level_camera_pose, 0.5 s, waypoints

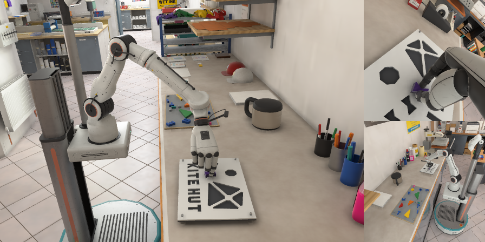R 91 717 1010, 0 100 0, 9 0 -100, 0, tips 22 49 176, 23 77 178, 9 64 89, -14 61 79, -31 60 72. Base. Camera 764, -2 43 90, 100 4 0
R523679503500600500509500400000t500500500i500500500m500500500r500500500l500500500 B500500500

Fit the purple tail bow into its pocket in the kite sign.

R523679503500600500509500400004t500497500i499503500m500499500l501500500
